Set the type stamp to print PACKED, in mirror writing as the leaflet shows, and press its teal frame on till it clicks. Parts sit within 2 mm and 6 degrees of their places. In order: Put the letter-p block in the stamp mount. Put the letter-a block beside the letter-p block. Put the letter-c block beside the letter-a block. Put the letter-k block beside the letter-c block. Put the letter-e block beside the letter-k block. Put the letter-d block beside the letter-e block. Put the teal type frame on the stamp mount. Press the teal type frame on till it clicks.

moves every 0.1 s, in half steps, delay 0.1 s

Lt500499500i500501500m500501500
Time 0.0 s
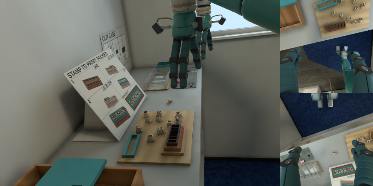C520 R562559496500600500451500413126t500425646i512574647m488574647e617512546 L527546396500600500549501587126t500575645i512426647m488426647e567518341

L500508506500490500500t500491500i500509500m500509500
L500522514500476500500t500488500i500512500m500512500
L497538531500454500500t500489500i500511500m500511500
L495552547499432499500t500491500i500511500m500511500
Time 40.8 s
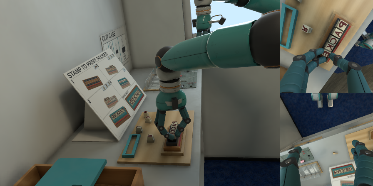C520 R562559496500600500451500413126t500425646i512574647m488574647e617512546 L514598412495600502598504520009t500515645i512485647m488493644e556524349

Lt500504499i500497499m500495500
Lt500506500i500495499m500491501
Lm500491501
Lt500503501i500497500m500492502
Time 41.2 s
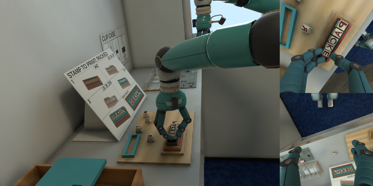C520 R562559496500600500451500413126t500425646i512574647m488574647e617512546 L514598412495600502598504520016t500518644i512482647m488488645e556524349

Li500499500
Lm500497501
hold
hold
L500478500m500499500
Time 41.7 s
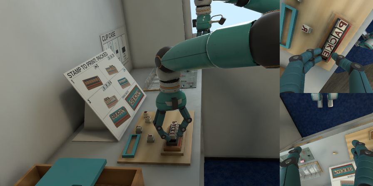C520 R562559496500600500451500413126t500425646i512574647m488574647e617512546 L514598412495600502598504520024t500521645i512479646m488480646e556524349

L499460501500498500500
L497466508500486500500
L494486520499470499500
L487496532499450499500
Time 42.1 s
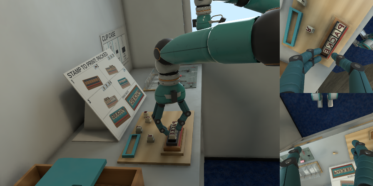C520 R562559496500600500451500413126t500425646i512574647m488574647e617512546 L513592413495600501596504527025t500521645i512479646m488480646e556523351

L482498542500432497500e474492542
L482500545501424499500e474488548
L481498546500422500500e474494548
L482500545500424500500e474500548
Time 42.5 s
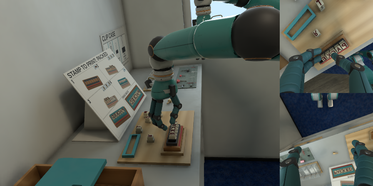C520 R562559496501600500451500413126t500425646i512574647m488574647e617512546 L510592421496600499576503565025t500521645i512479646m488480646e551522358

L481502546501424499500e477498548
L482502545501424499500
L484500546501422499500
L484500546500422500500
